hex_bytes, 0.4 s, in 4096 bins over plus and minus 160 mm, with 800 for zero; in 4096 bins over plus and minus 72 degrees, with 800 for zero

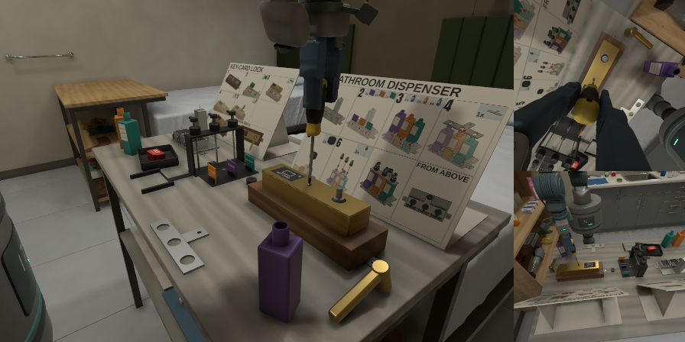R 96 102 523, 0 100 0, -69 0 -73, 31. Camera 357, -1 40 92, 100 2 0

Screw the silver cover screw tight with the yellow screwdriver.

75082280D7FB806CADC38
